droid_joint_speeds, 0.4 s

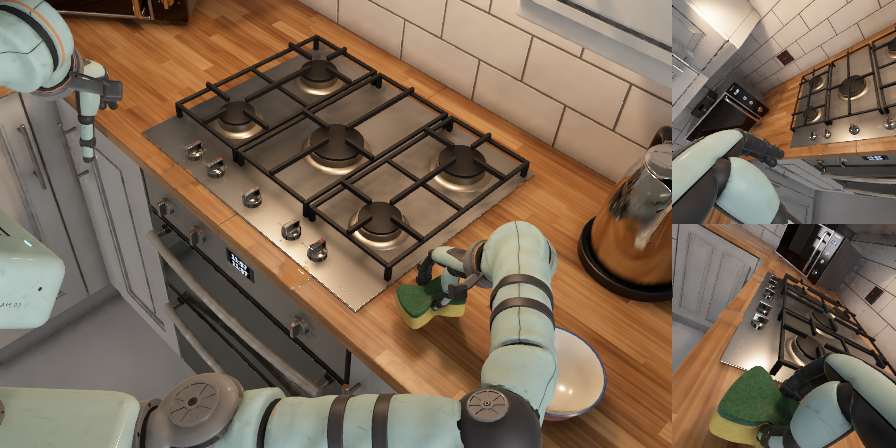R joints 94 125 -96 97 162 -69 -24, 397 -512 973, -10 22 -97, 92 40 0, 26, tips 14 22 104, 17 59 105, 3 62 105. L joints 161 35 -87 79 150 -113 114, 399 -78 1270, 0 0 -100, -100 0 0, 81, tips 13 10 103, 18 -89 104, 3 -90 105. Torso joints 172. Camera -288 -360 1827, 70 -1 -72, 2 -100 3

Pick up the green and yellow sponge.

[-0.04, 0.06, 0.38, 0.82, -1.02, 0.65, 1.40, 0.78, -0.002, -0.017, 0.005, -0.002, 0.008, 0.003, 0.000, 0.003, 0.000, -0.01, 0.00, 0.00, 0.00, -0.01, 0.01, 0.00, 0.00, 0.000, 0.000, 0.000, 0.000, 0.000, 0.000, 0.000, 0.000, 0.000, 0.002]
